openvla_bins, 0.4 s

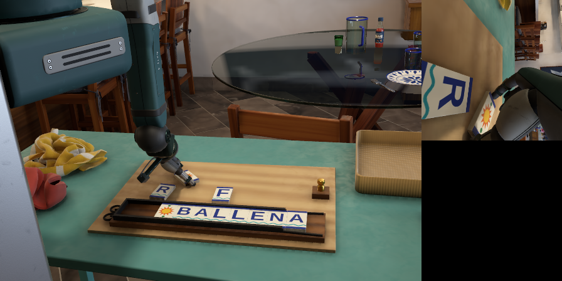R -71 93 1257, 57 62 53, -43 -32 84, 49, tips 15 3 124, 15 90 126, 7 44 73. Base. Camera 590, -7 -92 -39

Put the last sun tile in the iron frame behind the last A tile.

128 123 126 128 129 128 82 128 129 128 128 127 128 128 128 126 128 128 128
